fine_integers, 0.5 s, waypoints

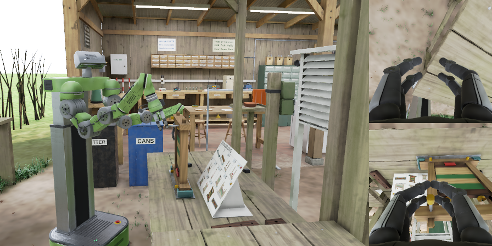R 671 -191 1071, 31 19 -93, -50 87 1, 0, tips 18 -6 146, 18 7 146, -18 15 147, -18 -15 147. L 414 620 802, -2 -7 -100, 82 -57 2, 34, tips 18 25 147, 18 -25 147, -18 -25 147, -18 25 146. Base. Camera 1330 -1566 1364, -36 92 -18, 93 37 1
67127,-19145,107064,-7175,26861,1455,0,1843,-620,14593,1842,679,14575,-1843,1459,14658,-1842,-1507,14669,41355,62020,80218,27339,14362,-827,3394,1846,2495,14658,1842,-2499,14700,-1842,-2527,14689,-1842,2511,14645,0,0,0

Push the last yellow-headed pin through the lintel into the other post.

69004,-18078,107110,-7151,26820,1540,0,1843,-428,14497,1842,334,14420,-1842,909,14480,-1842,-892,14481,41349,62015,80227,27345,14364,-820,3408,1835,2511,14629,1842,-2535,14648,-1842,-2516,14700,-1842,2527,14634,9,-24,-1
